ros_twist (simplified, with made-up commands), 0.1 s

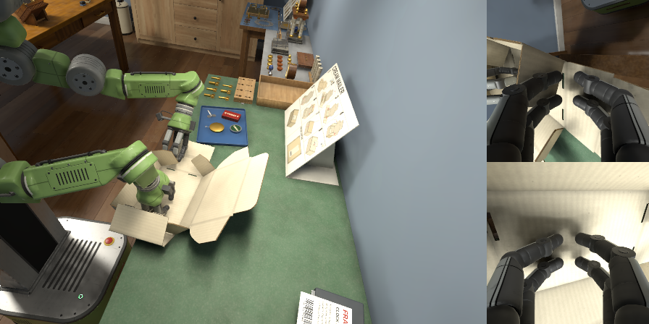R 505 3 839, 5 30 -95, 12 94 31, 14, tips 19 -13 145, 18 17 146, -18 17 147, -18 -14 145. L 483 183 850, -9 -67 -73, 10 73 -68, 14, tips 18 15 147, 18 -15 147, -18 -15 147, -18 15 146. Base. Camera 716 -446 1495, 1 71 -70, 99 10 12

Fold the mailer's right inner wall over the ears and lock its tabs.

right_twist: {linear: {x: 0.000, y: 0.000, z: 0.000}, angular: {x: 0.00, y: 0.00, z: 0.00}}
right_gripper: {position: 0.029}
right_thumb: {thumb_x: 0.000, thumb_y: -0.013, thumb_z: 0.002}
right_index: {index_x: 0.000, index_y: 0.000, index_z: 0.000}
right_middle: {middle_x: 0.000, middle_y: 0.000, middle_z: 0.000}
right_ring: {ring_x: 0.000, ring_y: 0.000, ring_z: 0.000}
left_twist: {linear: {x: 0.096, y: -0.105, z: -0.010}, angular: {x: 0.32, y: 0.00, z: 0.01}}
left_gripper: {position: 0.014}
left_thumb: {thumb_x: 0.000, thumb_y: 0.000, thumb_z: 0.000}
left_index: {index_x: 0.000, index_y: 0.000, index_z: 0.000}
left_middle: {middle_x: 0.000, middle_y: 0.000, middle_z: 0.000}
left_ring: {ring_x: 0.000, ring_y: 0.000, ring_z: 0.000}
cmd_vel: {linear: {x: 0.000, y: 0.000}, angular: {z: 0.00}}
